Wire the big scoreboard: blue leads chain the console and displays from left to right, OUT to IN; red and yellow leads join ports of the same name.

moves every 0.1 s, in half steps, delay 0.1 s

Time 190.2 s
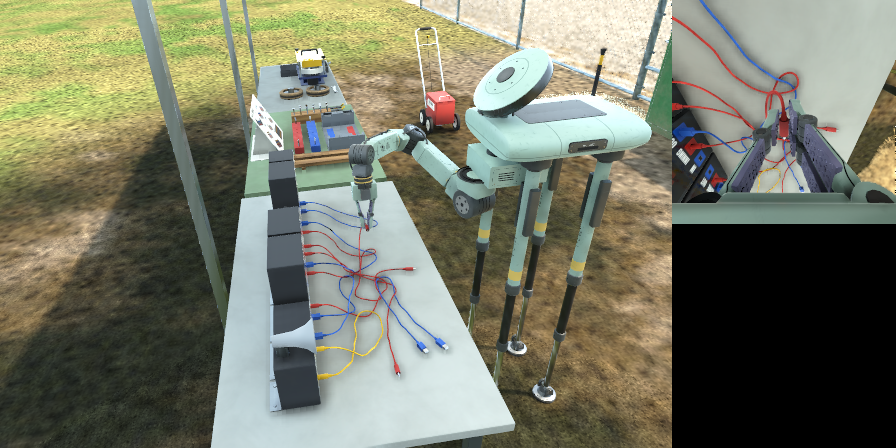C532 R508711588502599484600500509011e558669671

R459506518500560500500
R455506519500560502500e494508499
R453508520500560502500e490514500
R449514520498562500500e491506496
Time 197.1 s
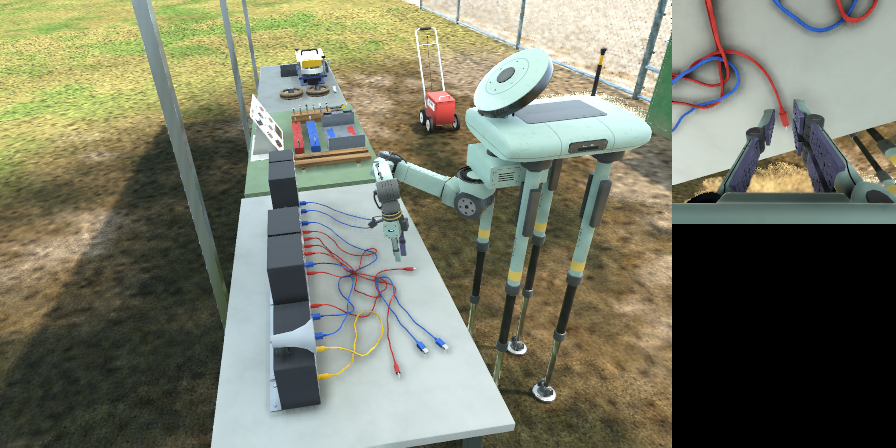C532 R534729562514599496526500596023e532687652

R515516492500476500500e489512488
R508510498500486500500
hold
hold
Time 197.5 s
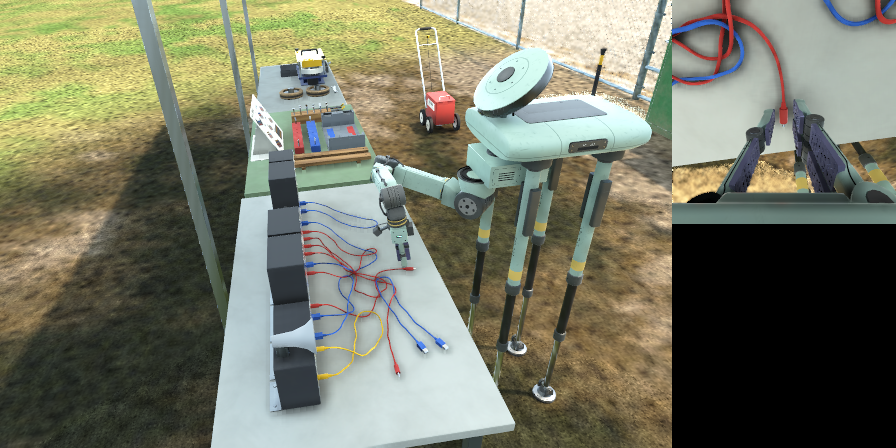C532 R538732560514599499509500600023e530690650

hold
R501518498
R501536498
R502540500
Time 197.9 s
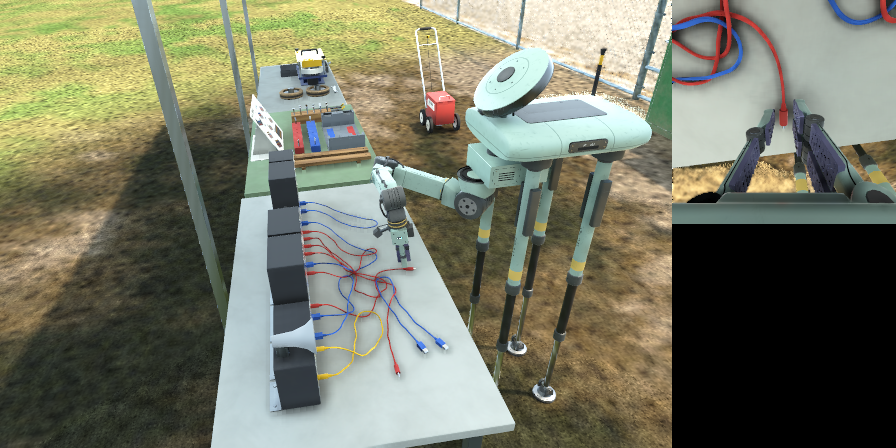C532 R538735560515599499508500600023e530691650

R502530500
R500516500
hold
R500504500500500500477
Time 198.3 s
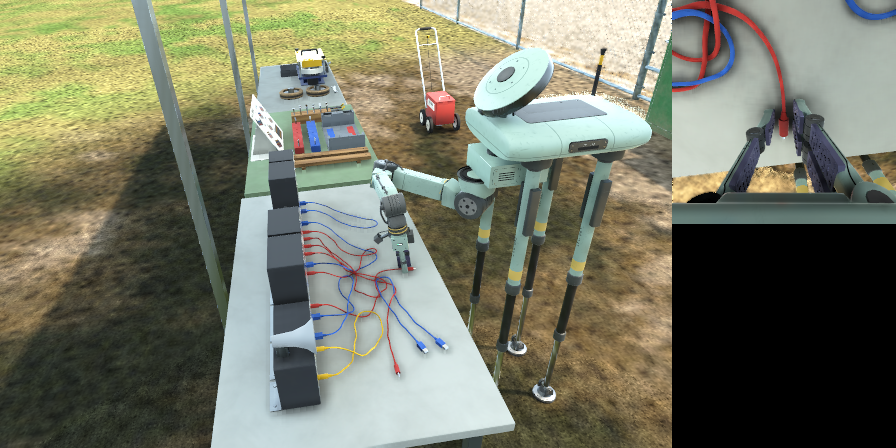C532 R538740560514599499508500600023e529694650

hold
hold
hold
hold
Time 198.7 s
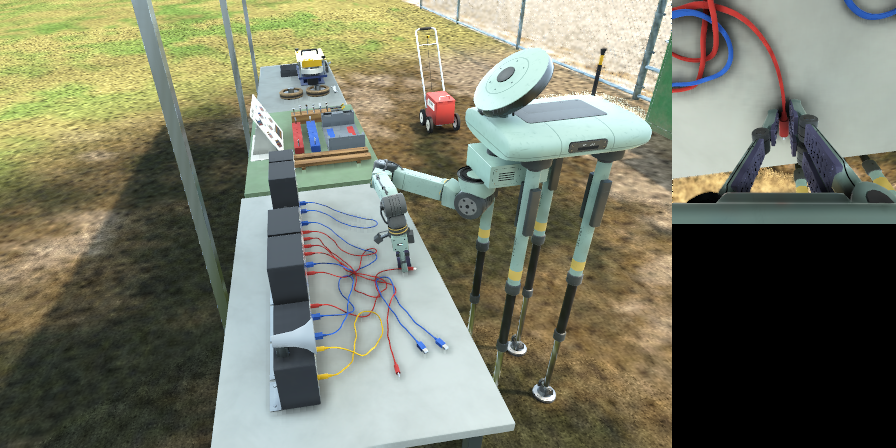C532 R538740560514599499508499600012e529694650

hold
hold
hold
hold
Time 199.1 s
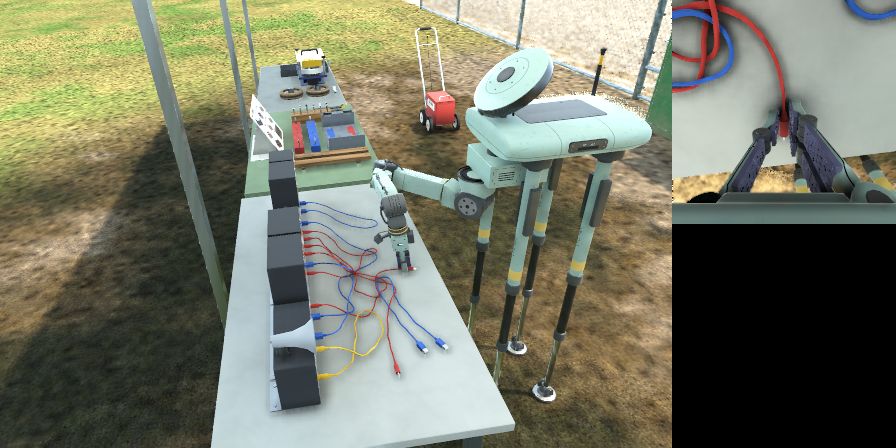C532 R538740560514599499508500600012e529694650

hold
R498480500500506498500
R497456503500514498500e508472506
R496428509500530500500e516454515
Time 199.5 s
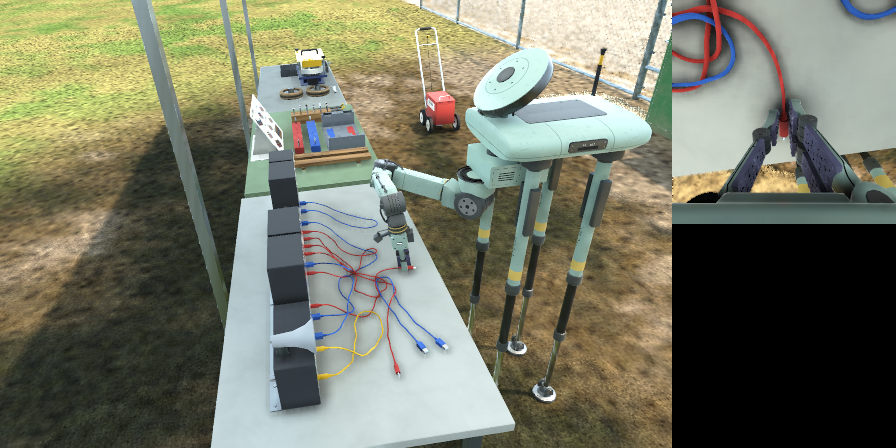C532 R538737560515599498511500599011e530694650

R495414514500544500500e526442521
R492420516500554500500e531446527
R492440518500560498500e536454528
R490460519500564498500e539462534
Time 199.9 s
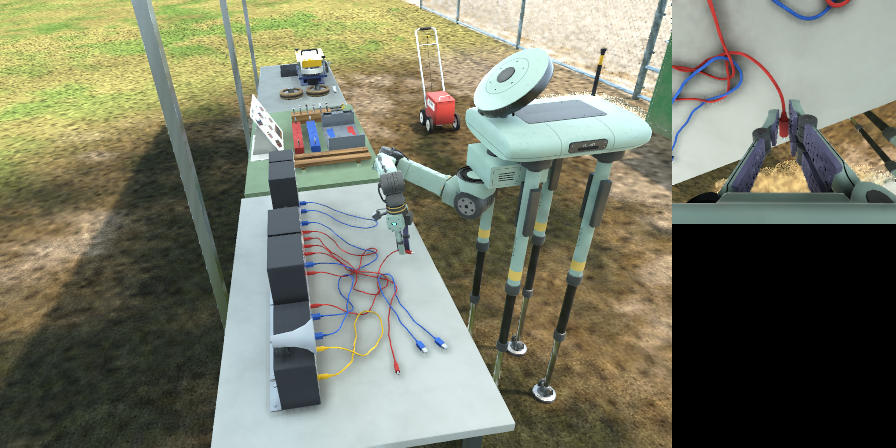C532 R537721563513599494543500590011e534683654

R490474519500562498500e541464533
R487482524500562500500e545468534
R486486528500560500500e548472536
R483486533500562500500e552474537
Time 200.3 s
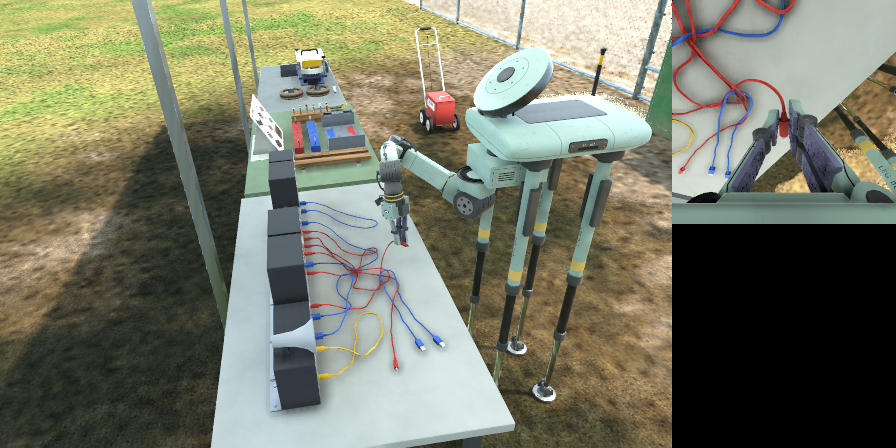C532 R534715568509599488579500562011e543675661

R482486535500562500500e551476533
R480488538500562500500e556476534
R479490540500560500500e553482530
R476490545500562500500e538508530
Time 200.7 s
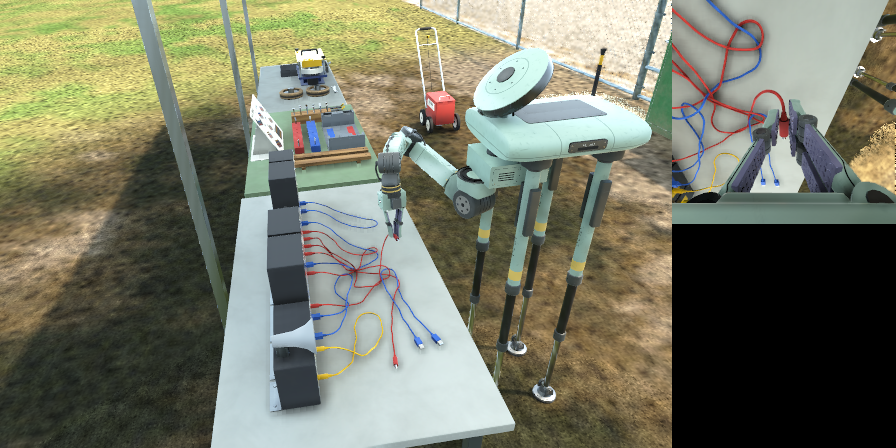C532 R531713574504599485596500526011e554670668

R474490547500562500500e536510528
R470492553500562500500e548496528
R467494559500562500500e558484525
R462496571500562500500e561486524
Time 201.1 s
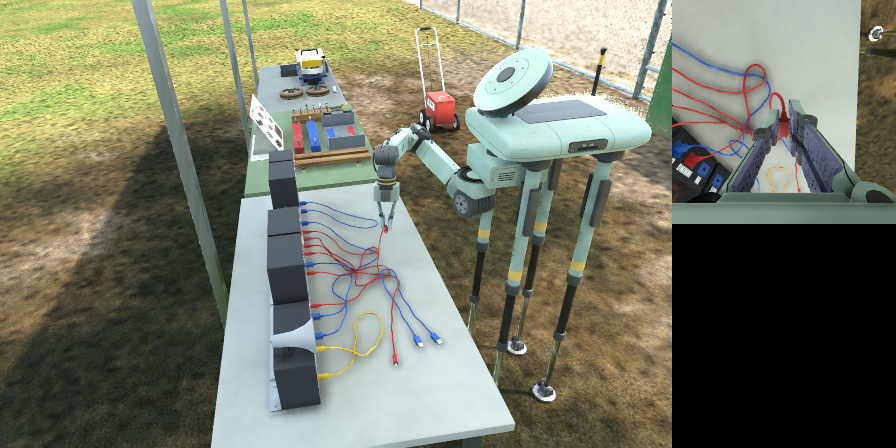C532 R525711586496599484597500475011e564670675

R456500583500562500500e563488522
R449504595500560502500e559496521
R441506605500558502500e552498518
R437510614502552500500e545500516
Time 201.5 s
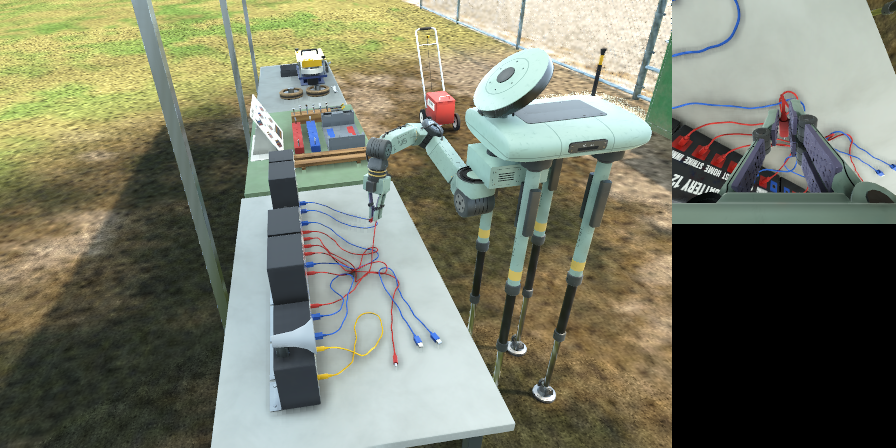C532 R515711604489599487577500436011e577668680

R438512616502544500500e531506511
R436514616502540501500e521510509
R433514615502534501500e508510506
R431514613502530501500e499510504
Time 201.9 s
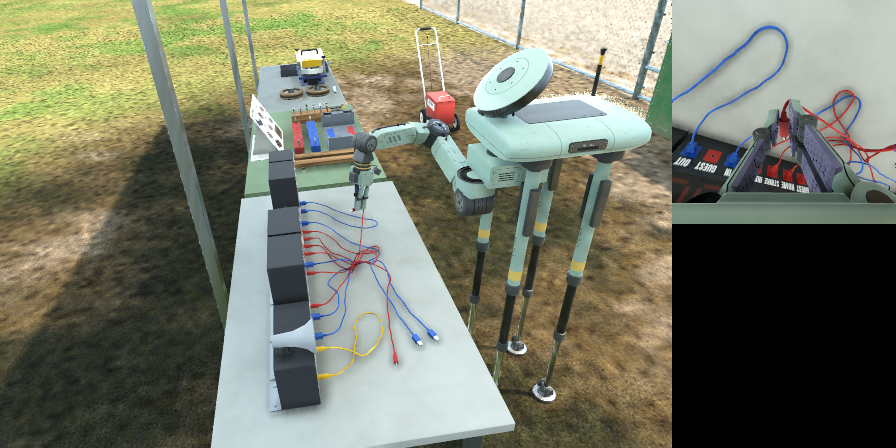C532 R501714629486599491552499414011e584670683

R432514609502526501500e488510501
R430516610502522501500e479512499
R427516608502520501500e468514495
R425516607502516501500e459516491
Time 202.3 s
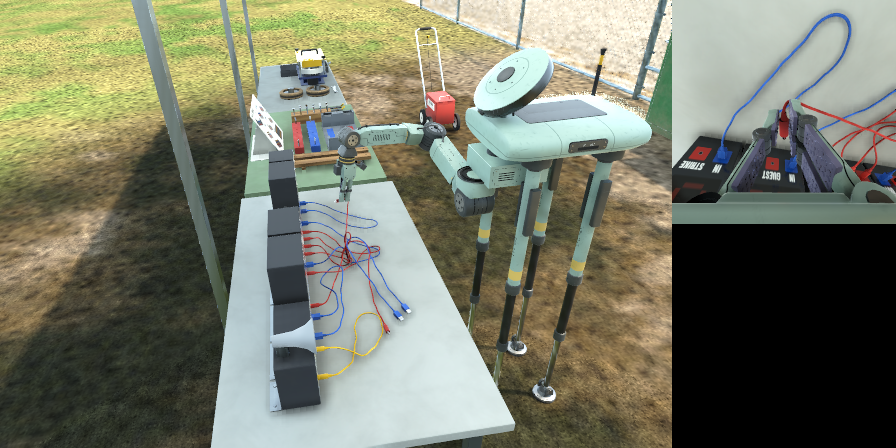C532 R486717652485599493535499406011e581673683

R423516605502512501500e450518488
R423518597503510503500e442518483
R421522591503512503500e433518477
R422530570502514501500
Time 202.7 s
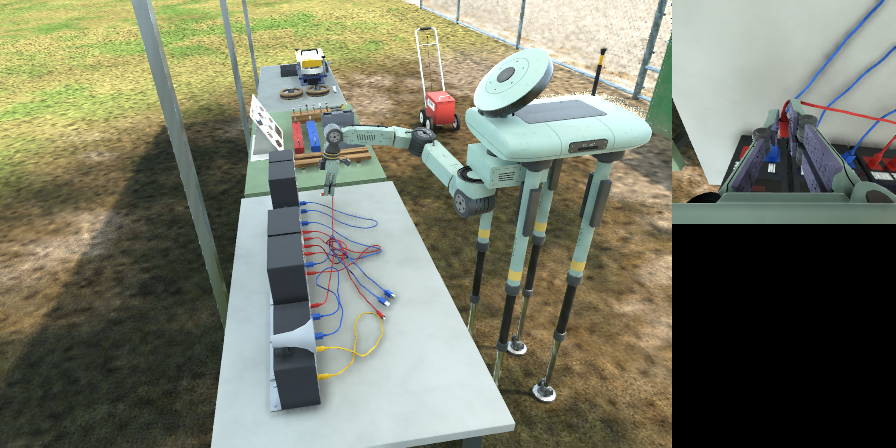C532 R470721674484599494525499403011e570677680

R427536547504514501500
R442534522505512503500
R456528506503508503500
R475516500502506501500
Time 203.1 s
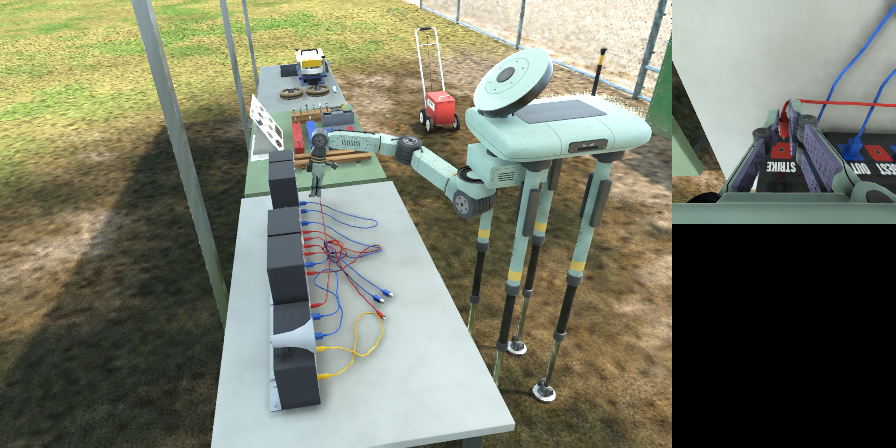C532 R457728682483599497515500401011e556682674

hold
hold
hold
hold
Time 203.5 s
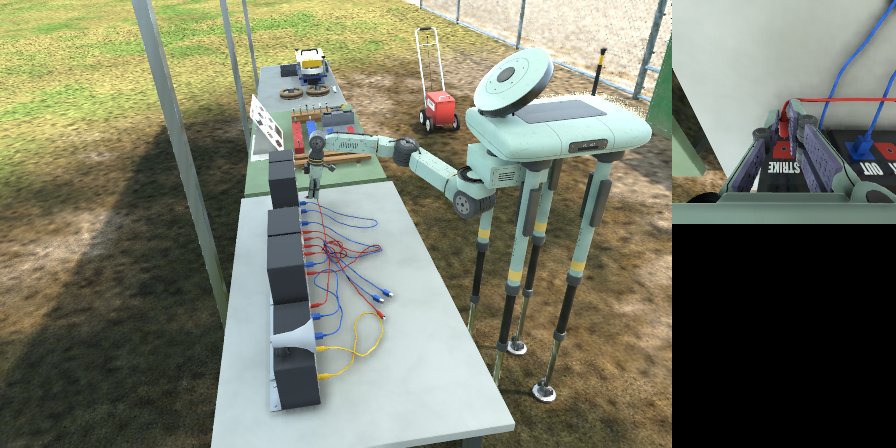C532 R455729682483599498513500401011e554683673

R489500498
R481500498
R477502497500498500500
R479502499
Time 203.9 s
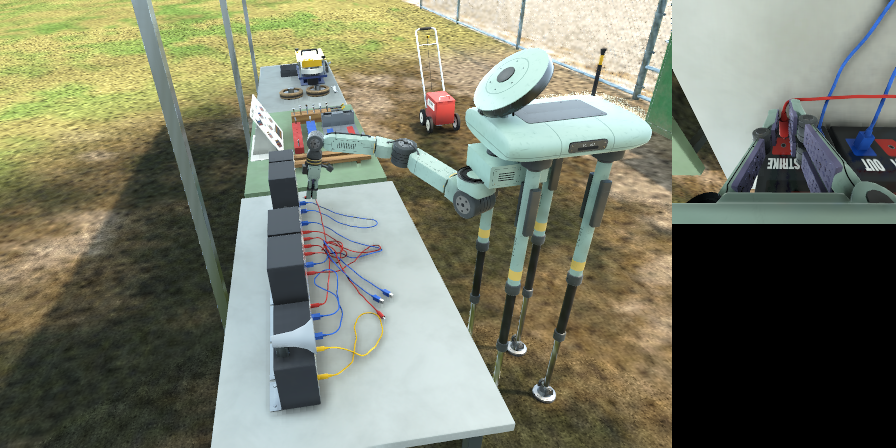C532 R452729682483599498514500401011e551683671

R483500498500500502500
R485498499
R485500499500500502500
R485500499501500504500
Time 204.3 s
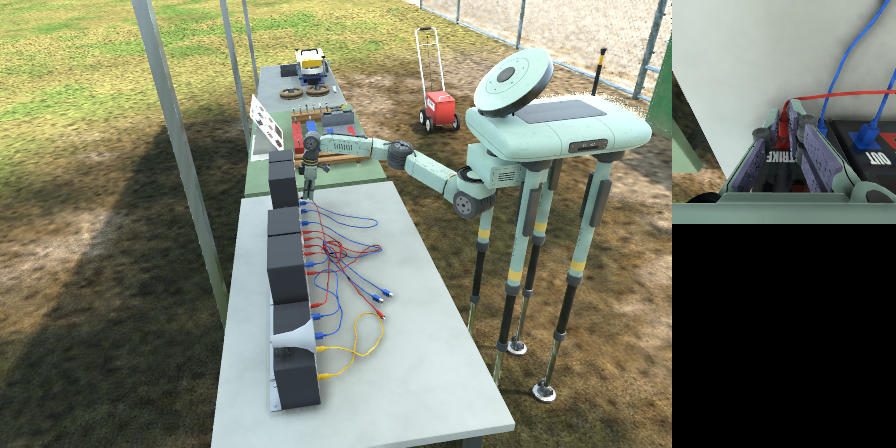C532 R449729682483598497514500401012e547684668

R484500500
R481500498499500504500
R479500499499500506500
R479500499
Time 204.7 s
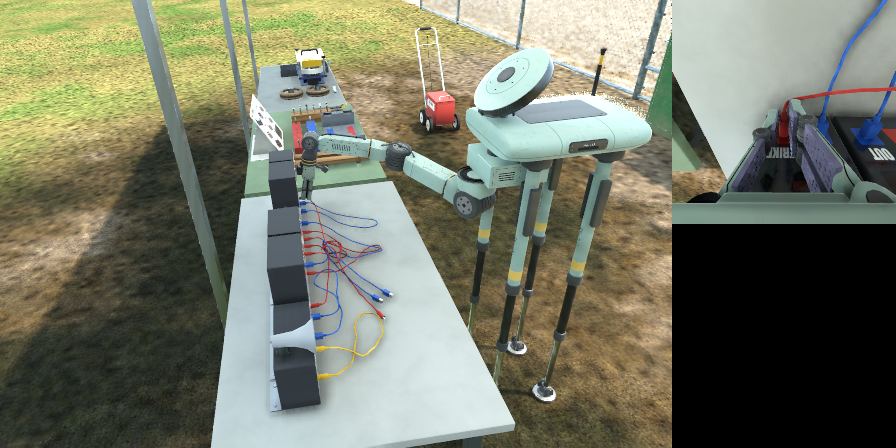C532 R447729681482598497514499401011e545685666

R479500499502500508500
hold
R481500498
hold
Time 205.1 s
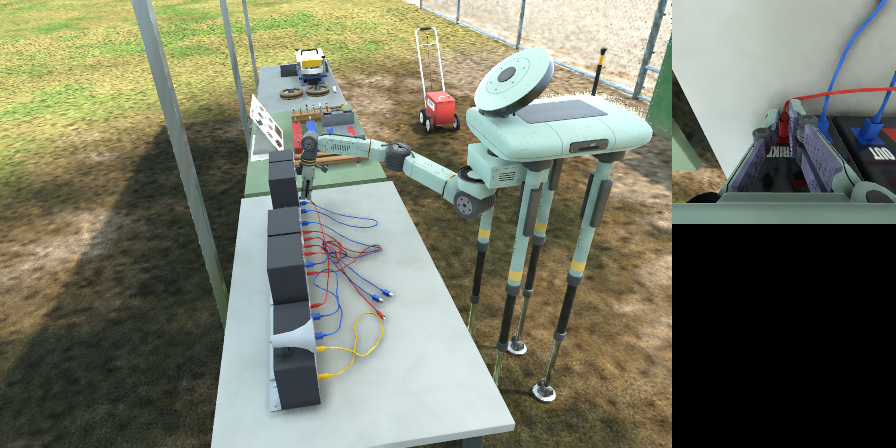C532 R447729681482598497514500401011e544685666

hold
R490500500501500504500e502492500
R498500500500500500511
R500500502
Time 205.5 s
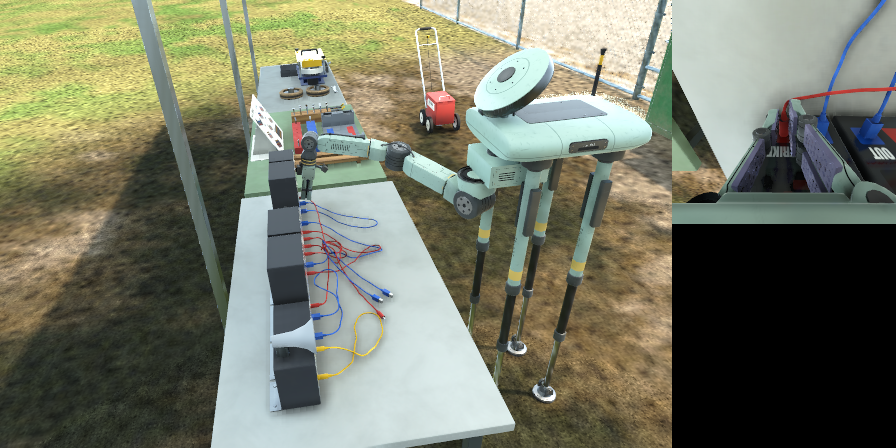C532 R447729681483598497515500401012e545684665

hold
R502500500
R501498498
R509484494500494500500
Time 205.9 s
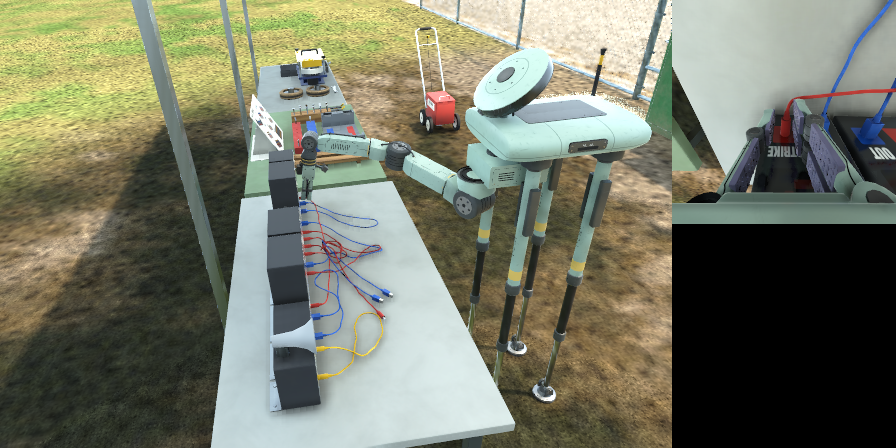C532 R447729682483598497514500401022e545684666

R519470485500486500500
R533464457500472500500
R542470426500462500500e544480530
R544482401500454500500e542484527
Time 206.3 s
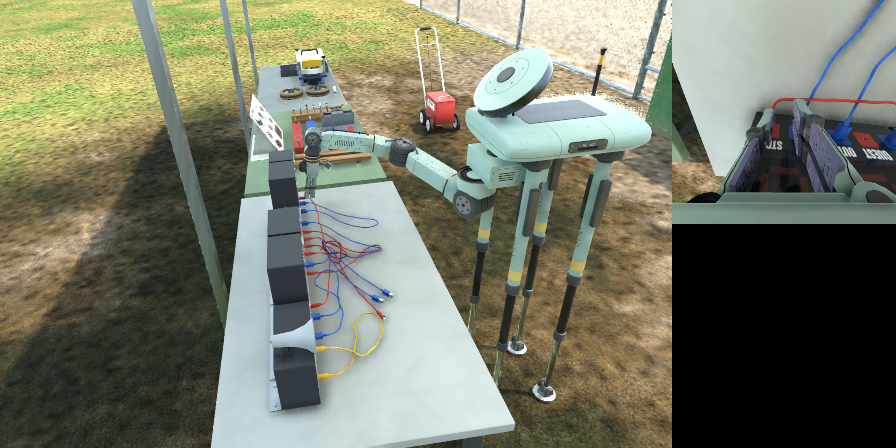C532 R452723675483598495529500404023e549681669

R546494386500452498500e532492521
R545502378500450498500e522500515
R543502380498450499503e513502509
R545504378498450499500e500500502
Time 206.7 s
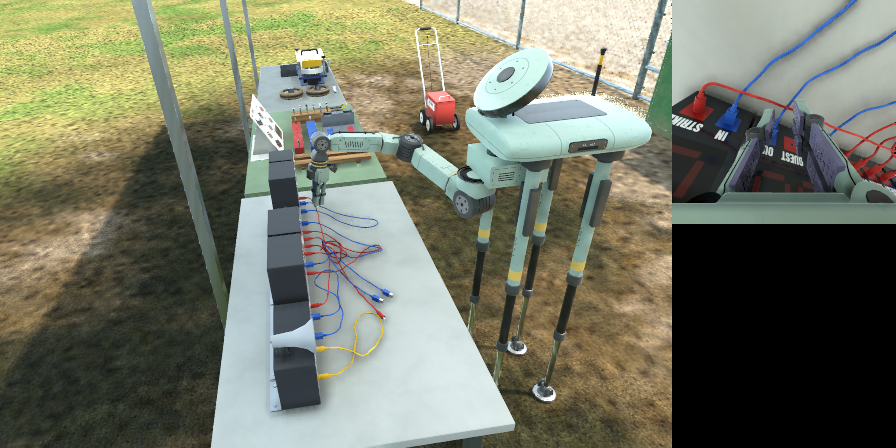C532 R461722651485598490560501420023e557679674

R545504378500452498500e495502497
R543504379500452498500e486502491
R544504376500452498500e478504487
R543502379500454498500e473504484
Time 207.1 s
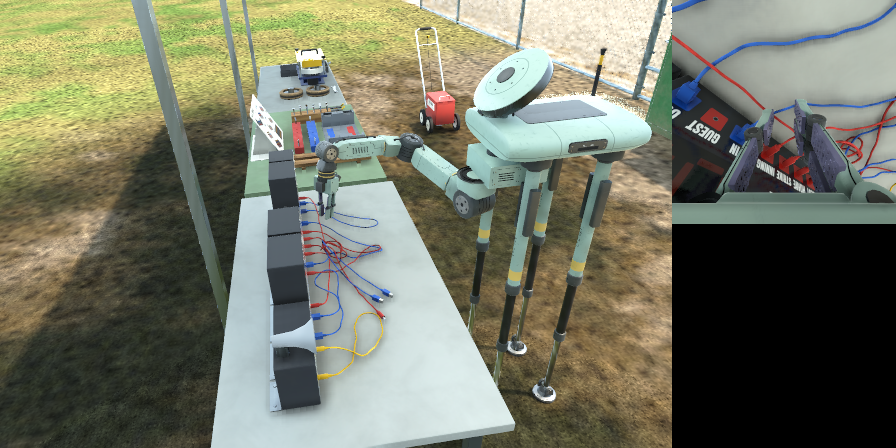C532 R471722626490599487584501445026e557679674

R543504379500456498500e468504479
R544504382500456498500e465502474
R544504382500456498500e461500468
R545502378500456498500e456500461
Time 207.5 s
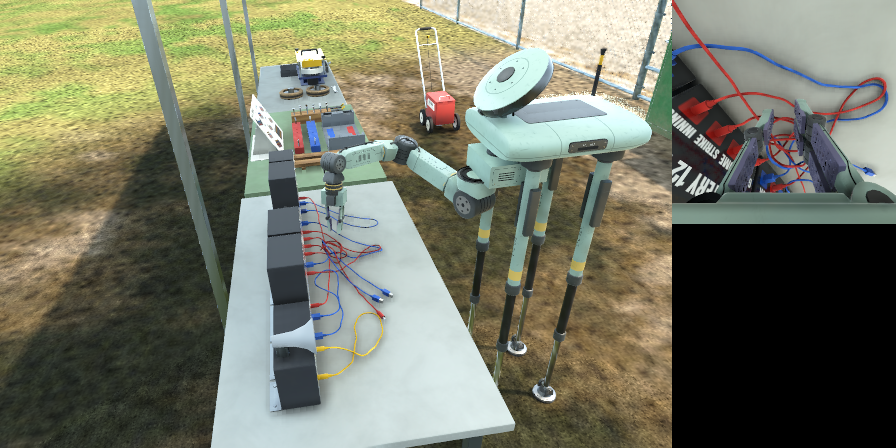C532 R479723604495599485596500471026e551679669

R541502381500460498500e452500456
R542502383498460500500e451500450
R544502382498460500500e449500442
R544504382500460500500e447500435
